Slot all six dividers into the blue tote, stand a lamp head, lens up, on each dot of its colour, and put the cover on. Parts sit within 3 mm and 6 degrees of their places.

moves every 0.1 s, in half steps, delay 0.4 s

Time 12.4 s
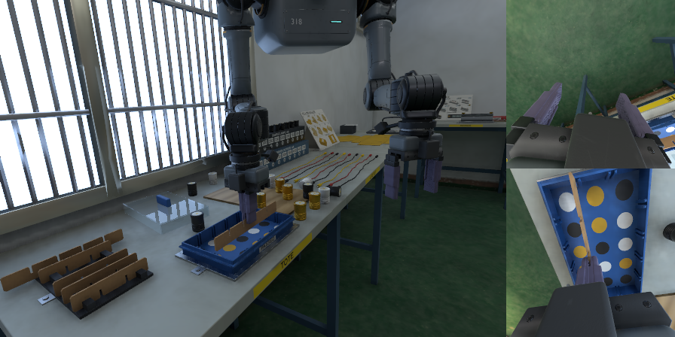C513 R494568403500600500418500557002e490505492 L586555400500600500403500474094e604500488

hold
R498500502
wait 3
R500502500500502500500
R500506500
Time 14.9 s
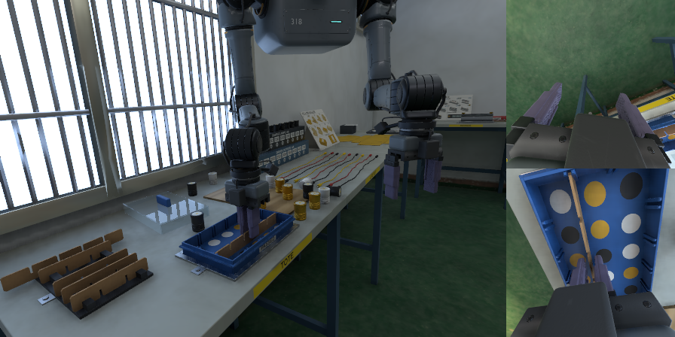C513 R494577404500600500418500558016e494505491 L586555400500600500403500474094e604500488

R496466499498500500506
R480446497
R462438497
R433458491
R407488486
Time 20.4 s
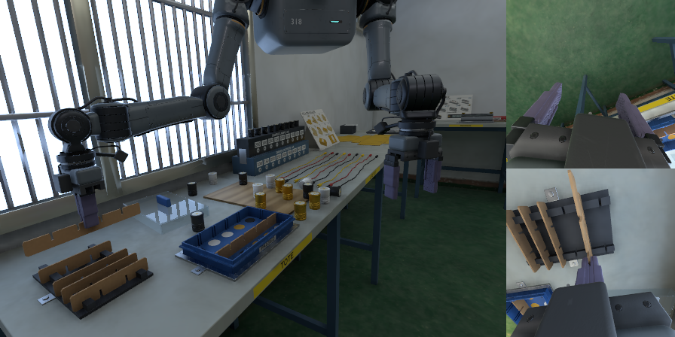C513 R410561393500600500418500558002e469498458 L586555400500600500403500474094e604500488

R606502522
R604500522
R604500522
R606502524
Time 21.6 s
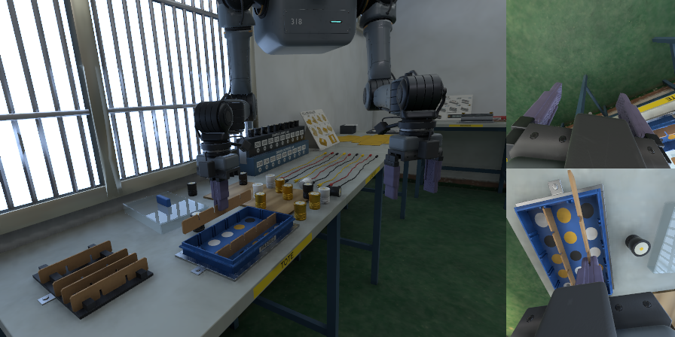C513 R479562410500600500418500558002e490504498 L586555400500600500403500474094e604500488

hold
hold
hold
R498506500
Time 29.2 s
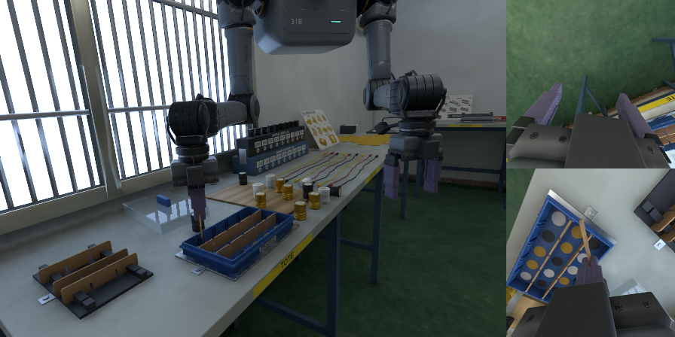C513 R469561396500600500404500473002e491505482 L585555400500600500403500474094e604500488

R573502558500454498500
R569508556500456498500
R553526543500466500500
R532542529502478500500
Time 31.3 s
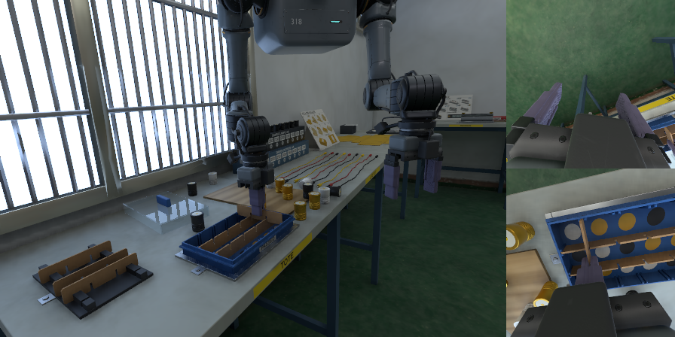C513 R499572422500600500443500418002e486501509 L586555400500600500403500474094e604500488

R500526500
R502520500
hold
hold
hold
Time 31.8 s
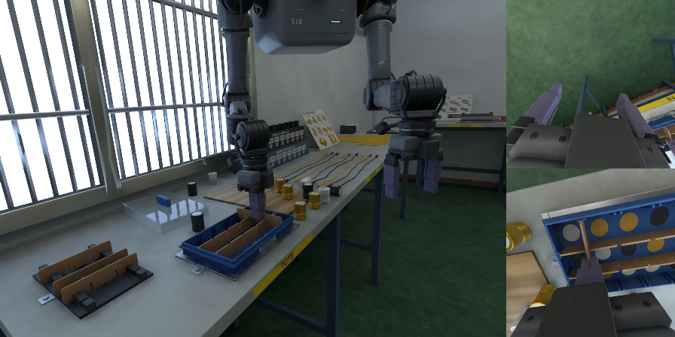C513 R499575422500600500443500418002e485501508 L586555400500600500403500474094e604500488

hold
hold
hold
hold
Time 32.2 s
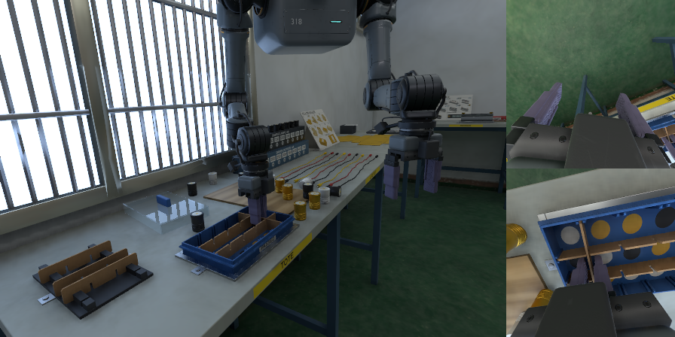C513 R499578422500600500443500418016e483501508 L586555400500600500403500474094e604500488

R500502500
R500500500
R500488500
R498472500500502500506
R491450495500506500500
R480432485500512500500
R458448470500526500500
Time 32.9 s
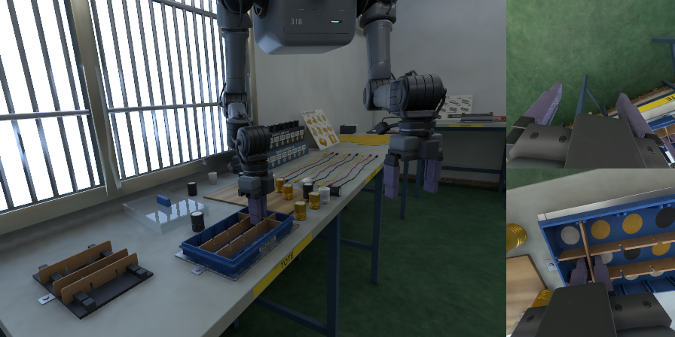C513 R499577422500600500443500418016e483501508 L586555400500600500403500474094e604500488

R435480455502540502500
R424498449502546502500
R422500447500546500500
R424500449500546500500
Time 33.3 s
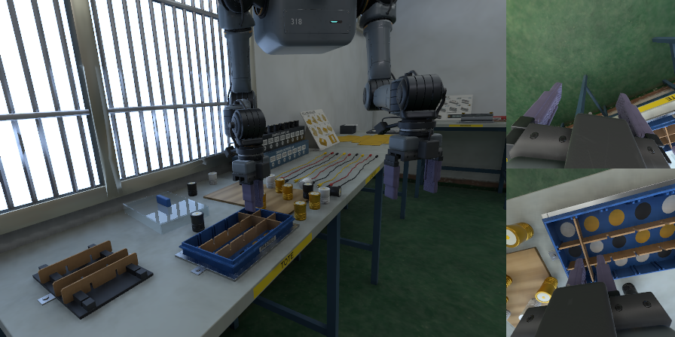C513 R496566420501600500437500422022e490501509 L586555400500600500403500474094e604500488

R424500447500546502500
R420498447500546502500
R422498447500546500500
R424500447500546500500
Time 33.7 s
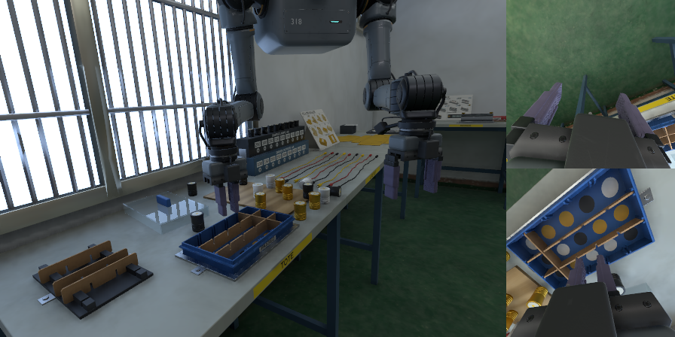C513 R480565408501600501414501449022e495504498 L586555400500600500403500474094e604500488

R424500447500546502500
R422498449500546502500
R424498449500546502500
R424500447498546502500
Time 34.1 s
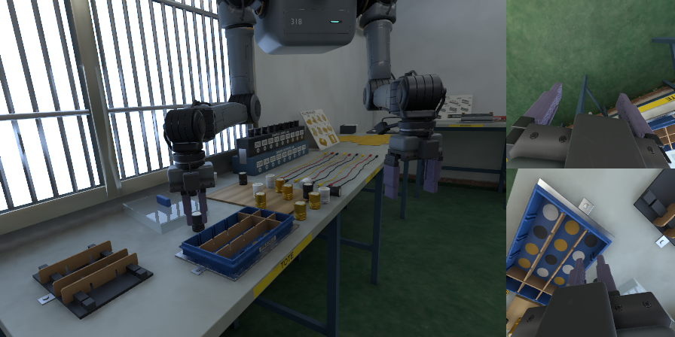C513 R463565396501600501402501483022e492505483 L586555400500600500403500474094e604500488

R424500447498546500500
R426500450500544500500
R430498452500542502500
R445498462500534502500
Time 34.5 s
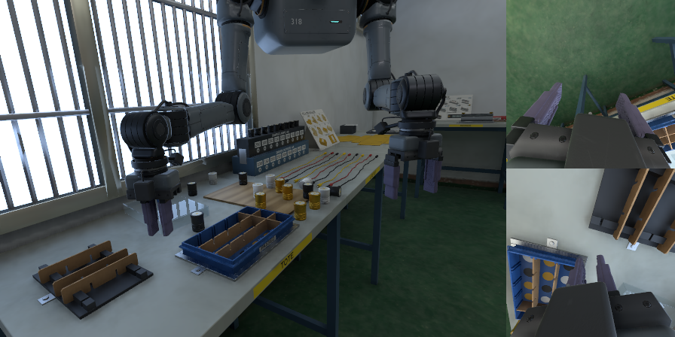C513 R446565384500600501402500519022e484503468 L586555400500600500403500474094e604500488

R463500477500522500500
R481500489500510500500
R496500497
hold
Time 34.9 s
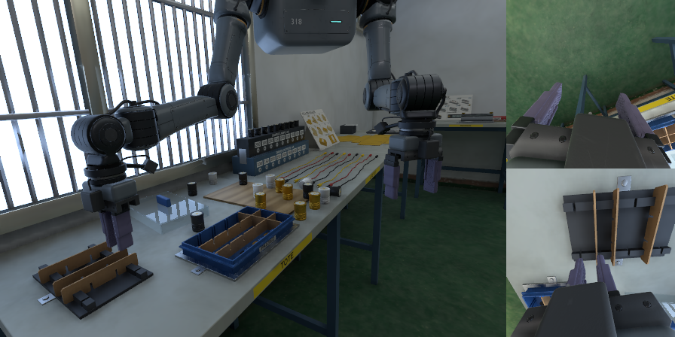C513 R430564373500600500413500550022e475498453 L585555399500600500403500474094e604500488

hold
R495514495500502500500
R489530490
R487544488
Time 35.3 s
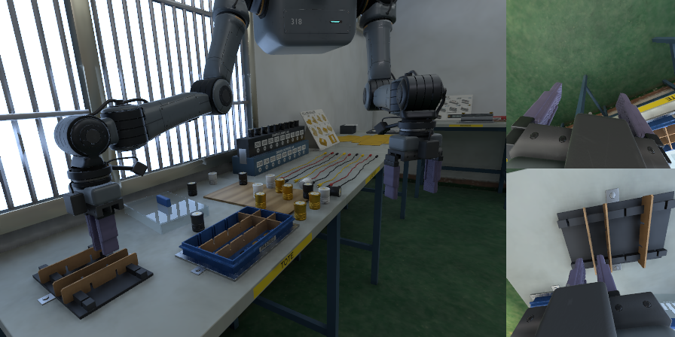C513 R426564371500600500417500556022e472495448 L586555400500600500403500474094e604500488

R489554490498502500478
R495542495
R498522500
R498510500500500502500
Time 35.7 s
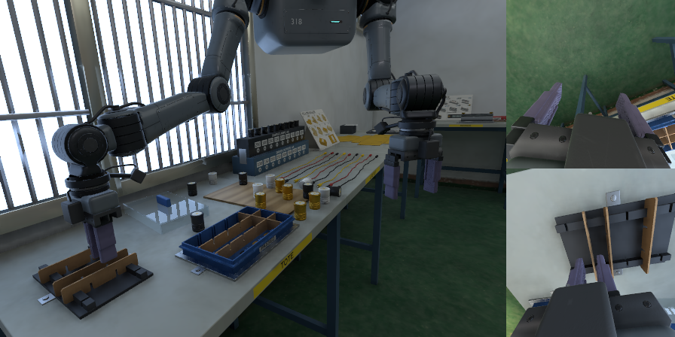C513 R425569370500600500418500557022e470493446 L586555400500600500403500474094e604500488

hold
hold
hold
hold
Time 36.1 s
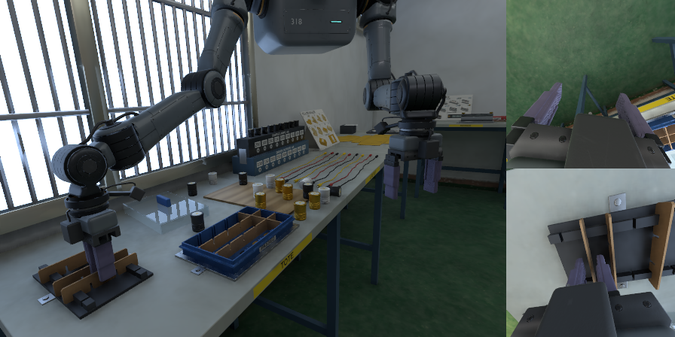C513 R424577369500600500418501558021e468490441 L586555400500600500403500474094e604500488

hold
R500484500
R502462502
R509438507500494500500
R520424513500486500500
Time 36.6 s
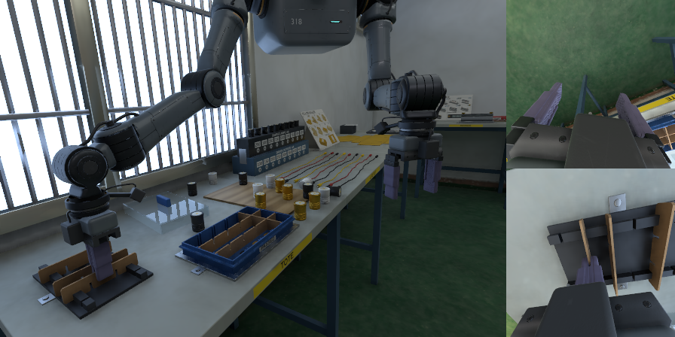C513 R424577369500600500418500558002e468490441 L586555400500600500403500474094e604500488

R547444528502470498500
R571476544502454498500
R582494551502448500500
R584500552500446500500
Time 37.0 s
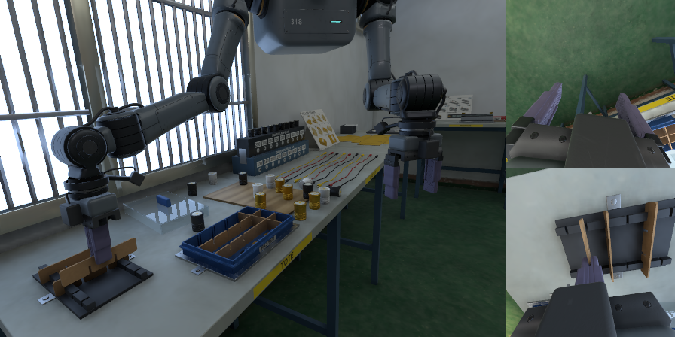C513 R425567370500600499416500555002e470493445 L585555400500600500403500474094e604500488

R582502549500446498500
R582502549502448498500
R582502549502448500500
R582502549500446500500
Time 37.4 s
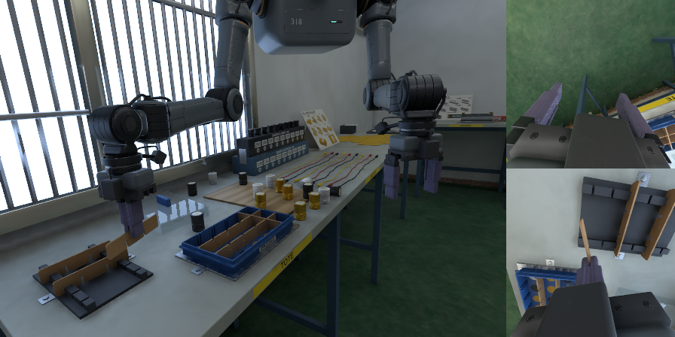C513 R440561379499600500403499523002e478500459 L586555400500600500403500474094e604500488

R580502549500448498500
R580500549500448498500
R580500549500448500500
R580502549500448500500
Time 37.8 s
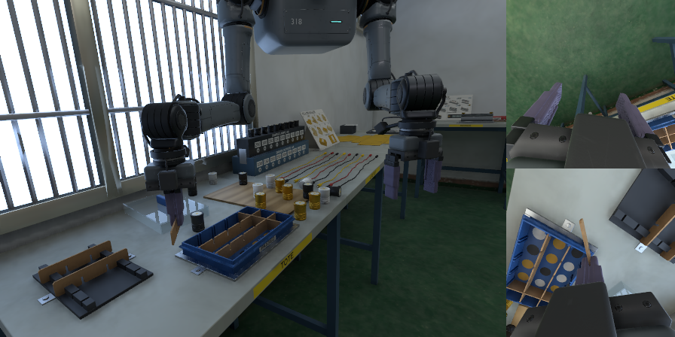C513 R458561391499600500402500482002e487504474 L586555400500600500403500474094e604500488

R580502549500448500500
R577506545500450500500
R560526536500460498500
R539542523502474498500
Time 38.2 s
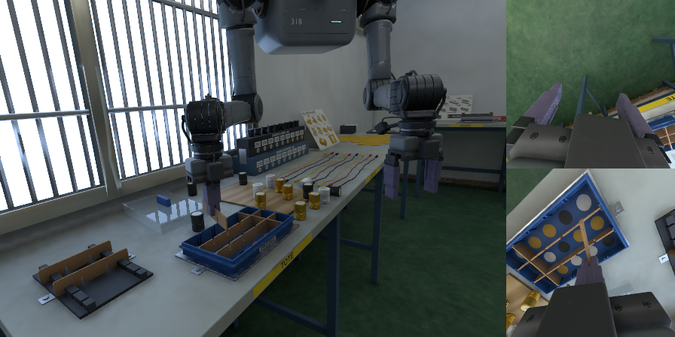C513 R476561402500600500417500445002e494505488 L586555400500600500403500474094e604500488

R519538511
R504522503500498500500
R500510500
hold
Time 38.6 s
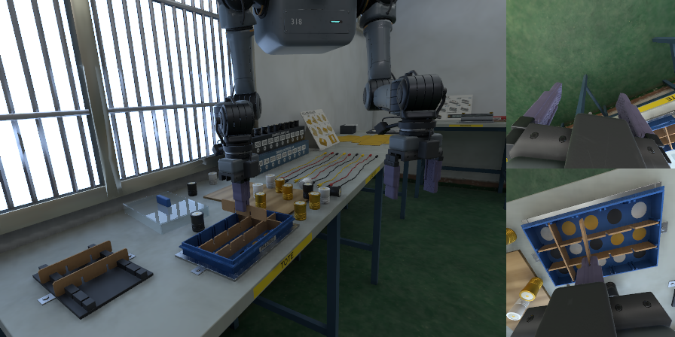C513 R491565411500600500440500420002e494503500 L586555400500600500403500474094e604500488

hold
hold
hold
R498504500498498500500
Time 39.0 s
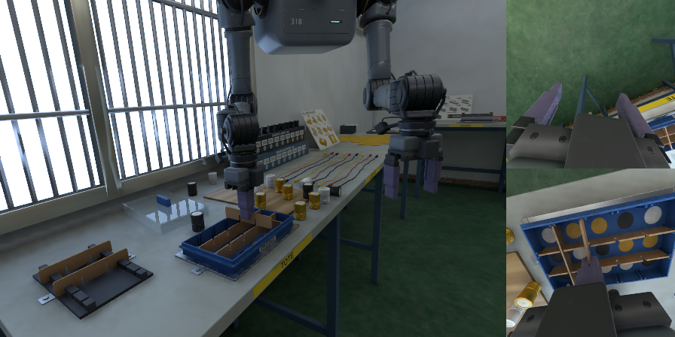C513 R493569412500600500442500418002e490503500 L586555400500600500403500474094e604500488

R498510500
R498512502
R500512500
hold
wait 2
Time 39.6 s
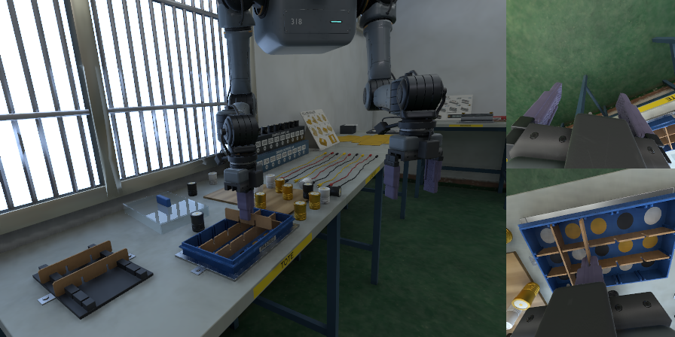C513 R492570412500600500443500418002e490503501 L586555400500600500403500474094e604500488

R500514500
R500526500500500500514
R500526500
R500520500
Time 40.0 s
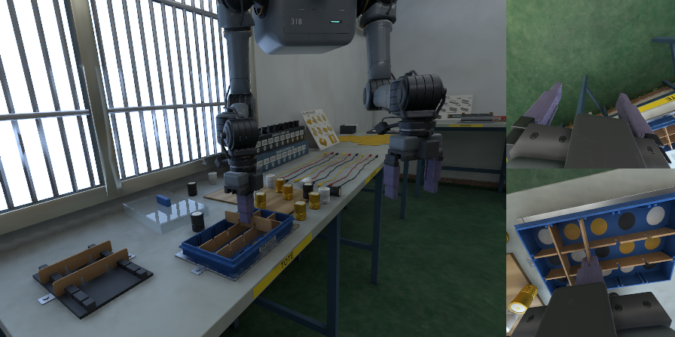C513 R492572412500600500443500418002e489503500 L586555400500600500403500474094e604500488

R500512500
hold
hold
hold
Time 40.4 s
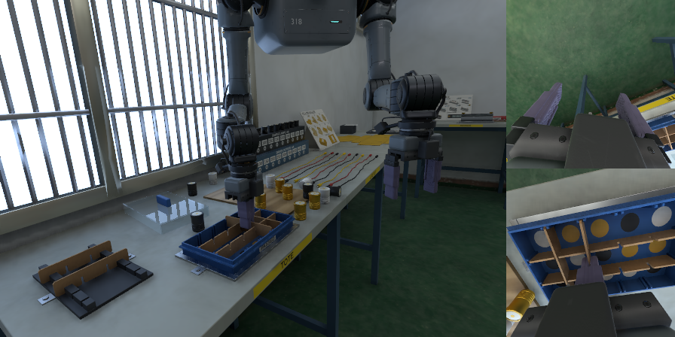C513 R492576412500600500443500418002e487503500 L586555400500600500403500474094e604500488

hold
hold
hold
hold
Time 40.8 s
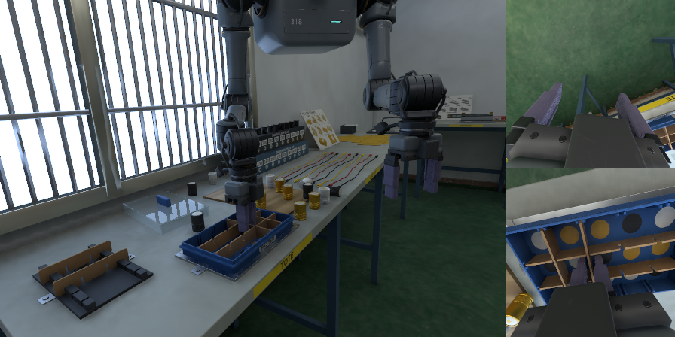C513 R492578412500600500443500418016e486503499 L586555400500600500403500474094e604500488

hold
hold
hold
hold
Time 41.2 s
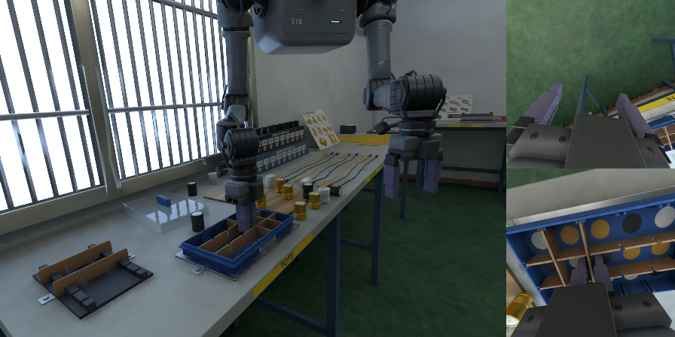C513 R492578412500600500443500418016e486503499 L586555400500600500403500474094e604500488

hold
hold
hold
hold
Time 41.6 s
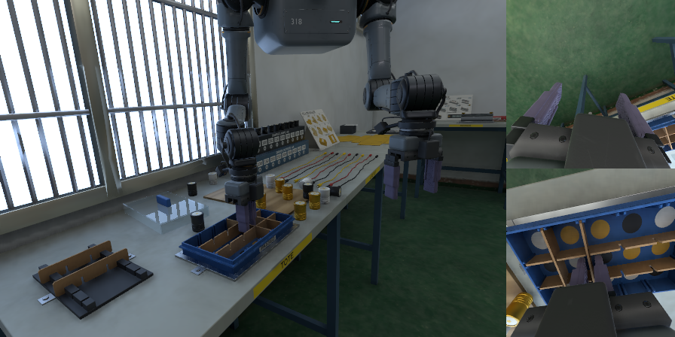C513 R492578412500600500443500418016e486503499 L586555400500600500403500474094e604500488

hold
R500482500
R498464500500502500506
R487444494500508500500
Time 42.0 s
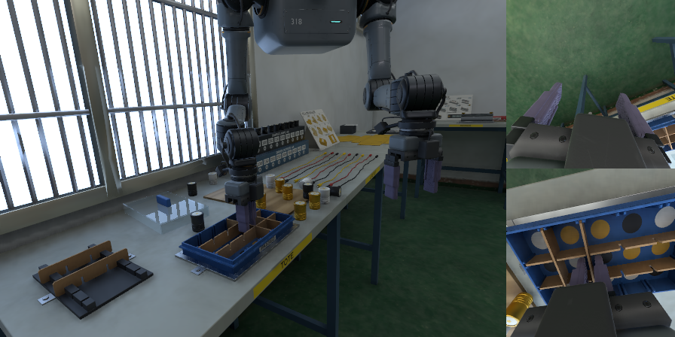C513 R492578412500600500443500418016e486503499 L586555400500600500403500474094e604500488

R468432486500518500500
R443454472500534500500
R424486464502546500500
R415498460502552500500
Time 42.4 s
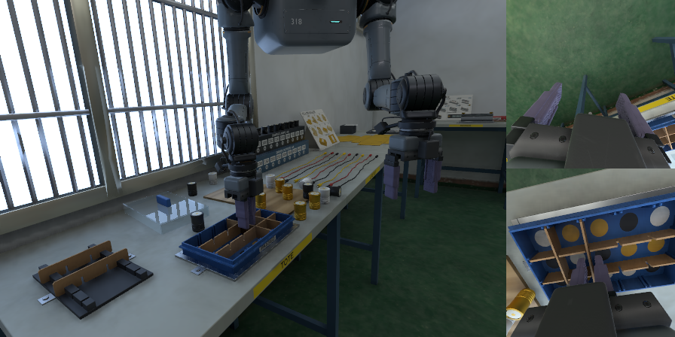C513 R492574412500600499443500418016e488503500 L586555400500600500403500474094e604500488

R413500458500552500500
R415500458500552500500
R413500460500552500500
R413500460500552502500
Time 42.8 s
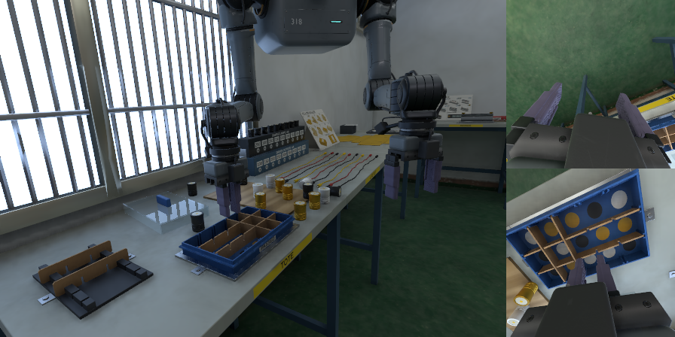C513 R480564406500600500425500434022e495504495 L586555400500600500403500474094e604500488

R415500460500552502500
R415500458500552502500
R415500458500552500500
R415498460500550500500
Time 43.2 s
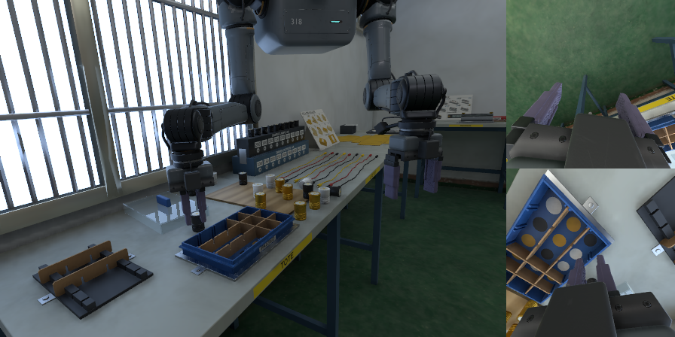C513 R461564397501600500405501470022e492505482 L586555400500600500403500474094e604500488

R415498460500550502500
R417500461500550502500
R422500463498548500500
R441500472498536500500
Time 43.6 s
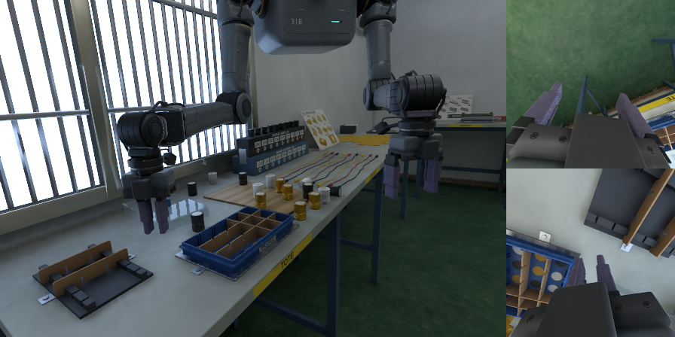C513 R442565388501600500401501510022e483503468 L586555400500600500403500474094e604500488

R464500483500522502500
R485500492500510502500
hold
R500500500500500500500
